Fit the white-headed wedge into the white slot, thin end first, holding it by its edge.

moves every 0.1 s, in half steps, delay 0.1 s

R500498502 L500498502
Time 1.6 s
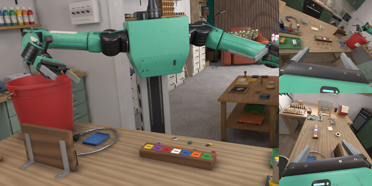C514 R431537490570543443453468418110e364502609 L614542491417538460447465577110e674552601

R500492502 L500494502
R500480502e500484496 L500482502e498484498
R500464502e500466496 L502464502e498466498
R500450504e500456496 L502450504e498454498
R502444504e500456498 L500444504e500452496
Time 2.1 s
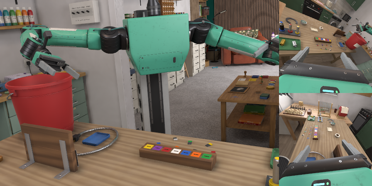C514 R431530490570544443453469418110e364496610 L614535491417538460447465577110e674546600

R502448502e500458496 L500448502e500456496
R500458502e500462496 L500456502e498460496
R500458502e500462496 L500460502e498462498
R502460502e500462496 L500460502e498462498
R502472504e500464496 L502472502e498466500
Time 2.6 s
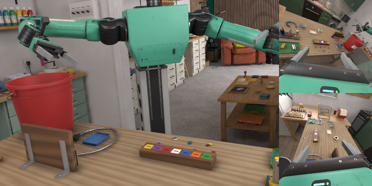C514 R431519490570544443453469418110e364485610 L614523491417538460447465577110e674535600

Le498480500
hold
hold
L500496502
hold
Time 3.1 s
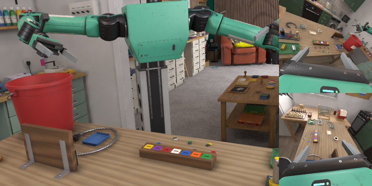C514 R431517490570544443453469418110e364482610 L614522491417538460447465577110e674532601

R504498502498496500494
R522502499496482502500
R542506497496466504491
R564508494494450506500
R579506493492438508495
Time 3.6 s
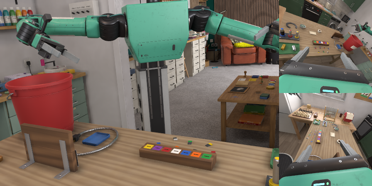C514 R439519489580544459473465410097e364489599 L614522491417538460447465577110e674532600

R583502493489432511500
R581500493487434515494
R577500493487436519500
R573500490489436521494e564550364
R571504486491436523500
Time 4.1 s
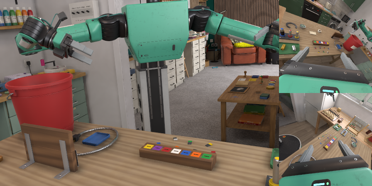C514 R460520486584554506534456417080e374508566 L614522491417538460447465577110e674532601

R569512482492438526494
R570524476494440530500
R570536472496442530494 L500498504
R572550472500448528500
R572564474504456526494e618492407
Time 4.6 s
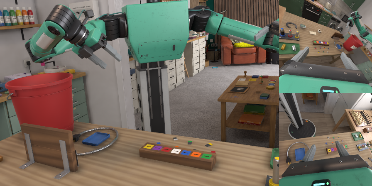C514 R478527479554572542581468451068e402511533 L614522491417538460447465577110e674532601

R569574478507462524500e609484426
R565578486507468520494e600480440
R562582494507474516500e593484451
R560584498505476514494e592502461
R560588504505478512500e594524470
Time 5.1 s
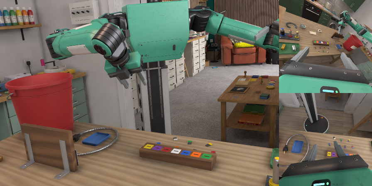C514 R496548475526576560596487475050e427508518 L614522491417538460447465577110e674532601

R559590512507482510497e592530475
R557588519508484508500e587528479
R555586523508484506500
R554586529508484504500
R554586535508484504500
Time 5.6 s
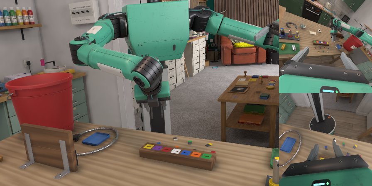C514 R512572479510572568599496491047e449517514 L614522491416538460447465577110e674532601

R554584541508486504500
R550578543508486504500
R542566541506488504500
R532550534506490502500
R519532523
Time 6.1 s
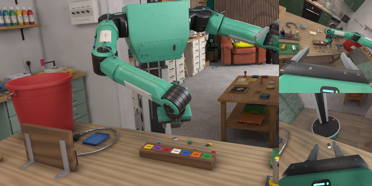C514 R524590488499568574600500502047e464527516 L615522491416537460447465577110e674532601

R509516513
R502504506500500500500
hold
hold
hold
hold
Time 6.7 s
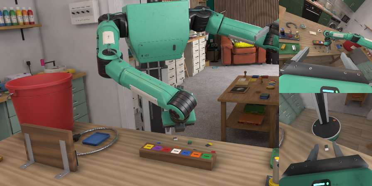C514 R526594490498567575600500503047e468530517 L615522491416537460447465577110e674532601

R496496504
hold
R496496504
hold
hold
R498502502500498500486
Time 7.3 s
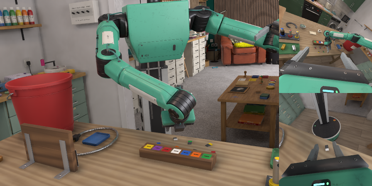C514 R526593490498567575600500503047e467529517 L614522491416537460447465577110e674532601

R498524502
R498546502498498500495
R498544502
R498526500498498500496
R498514502
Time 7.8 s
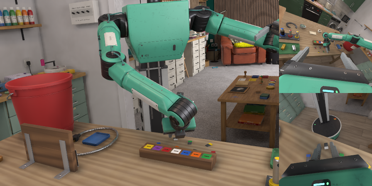C514 R526601490497567574600500505026e473533519 L615522491416537460447465577110e674532601

R498506504500500500500
R498502504
hold
hold
R498498502500500498494
hold
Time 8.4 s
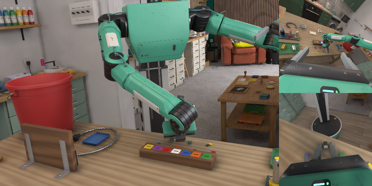C514 R526603490496567574600500505026e474534519 L614522492416537460447465577110e674532601

hold
hold
R498498504498500500489
hold
R498498502500500500500
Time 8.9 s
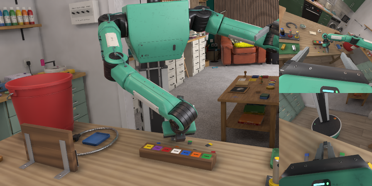C514 R526603490497567574600499505013e473534519 L614522491416537460447465577110e674532601

hold
R498496504500500500496
R496488504500500500504
R496474502
R498454502
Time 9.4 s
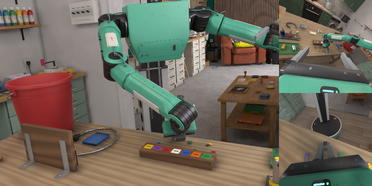C514 R526602490497567574600500505013e472533519 L614522491416537460447465577110e674532601

R498444504
R498458502
hold
hold
hold
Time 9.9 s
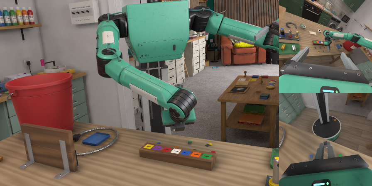C514 R526593490497567574600500505013e468529517 L614522492416537460447465577110e674532601

hold
R494488492486504503500
R493476478470510506500
R490468461453514511500
R491468451443518513500
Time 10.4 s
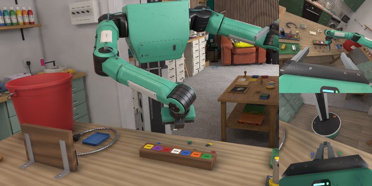C514 R525590487497577564600504500013e460523515 L614522491416537460447465577110e674532601

R491468443437520514500
R491474441437518514500
R491480443437518514500e476448493
R491486443439520514500
R491490443437520514500
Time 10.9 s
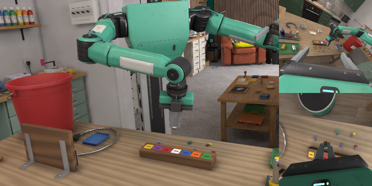C514 R523585473492598519597512480013e451512513 L615522492416537460447465577110e674532601

R491496443437518514500
R493504445437518516500
R493512447439518514500
R494522460447516513500
R496526474457512511500
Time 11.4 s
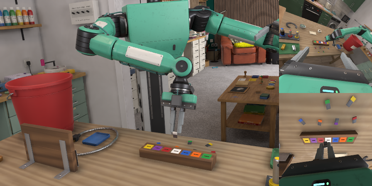C514 R521585456475589461590506456013e455506512 L615522491416537460447465577110e674532601

R497522488469508508500
R498514498482506503500
R498506502
hold
hold
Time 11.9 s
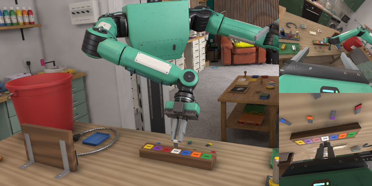C514 R521590453469579447587501450013e458509512 L614522491416537460447465577110e674532601

R498498502
hold
R498502500500500502500
R496510498498502502500
R496514498498502502500
R498512500
R498506500
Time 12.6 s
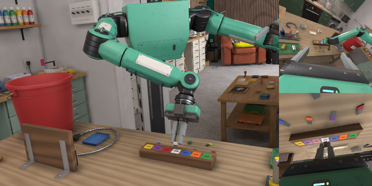C514 R521592453467578446586502449013e460510512 L614522491416537460447465577110e674532601

R498504502
R498502502
R498504502
hold
R498500502
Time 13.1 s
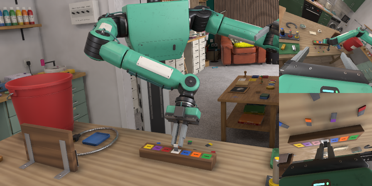C514 R521594453467578447586502449013e460511512 L614522491416537460447465577110e674532601

hold
hold
R498504502
R498508502502502498500
R496508502513502491500
R496504500525500483500
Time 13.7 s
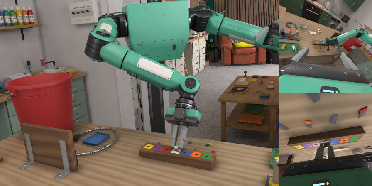C514 R521595453468581450586502449013e460512512 L615522491416537460447465577110e674532601

R496500500531500482500
R500496502531500480500
R500496502529500480500
R498496502527500484500
R498498504506500496500
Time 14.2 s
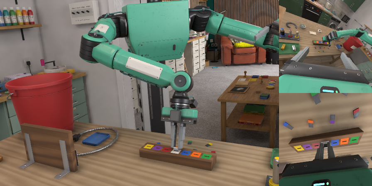C514 R521595453484595474586501449013e454513513 L614522491416537460447465577110e674532601

R500500504486500507500
R500504504485500509500
R498506502
R498506502
hold
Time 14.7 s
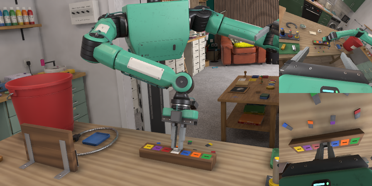C514 R521596453479592468586501449013e456513513 L614522492416537460447465577110e674532601

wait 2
R498500502
R498498502
hold
R498498502500500500519
hold
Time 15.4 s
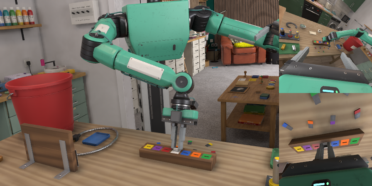C514 R521596453480593468586502449017e456513513 L614522491416537460447465577110e674532601

hold
hold
R498494502
R500484504
R502470508
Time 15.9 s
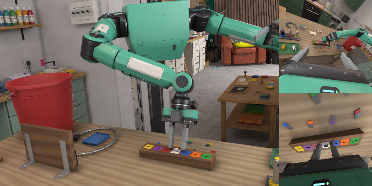C514 R522595453479593468586502449032e455512513 L614522491416537460447465577110e674532601

R503446512
R505424512
R507410514
R507412516500500500500
R505426512
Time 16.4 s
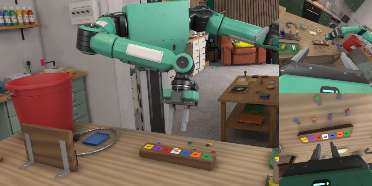C514 R524576456480592468586501449032e452502512 L614522492416537460447465577110e674532601

R503446510
R500472506500500500500
hold
hold
hold
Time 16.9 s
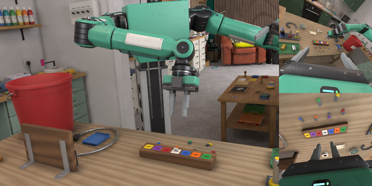C514 R524569457480593468586501449032e451498512 L614522491416537460447465577110e674532601

hold
hold
hold
hold
hold
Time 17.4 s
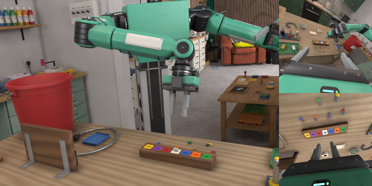C514 R524569457480593468586501449032e452498512 L614522491416537460447465577110e674532601

hold
hold
hold
hold
hold
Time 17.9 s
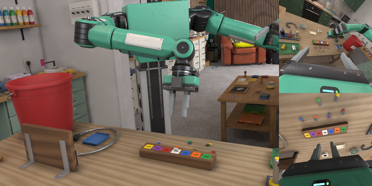C514 R524569457480593468586501449032e452498512 L614522491416537460447465577110e674532601

done
